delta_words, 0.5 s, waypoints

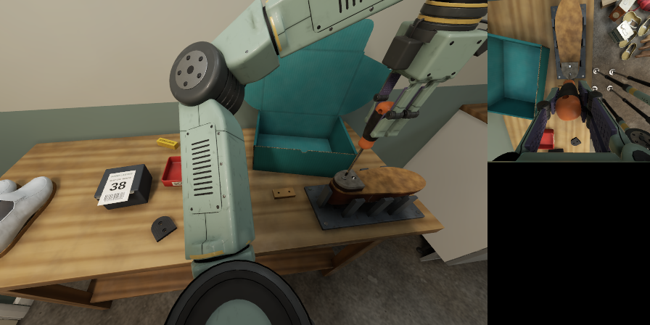R 264 189 293, 2 100 2, 7 2 -100, 33. Base. Head -4 46. Camera 500, 0 72 69, 100 0 0

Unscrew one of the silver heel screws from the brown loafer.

R right 1 down 1 near 2 tipaway 2 cw 65 tipleft 2 close 9 B500500500 E499499
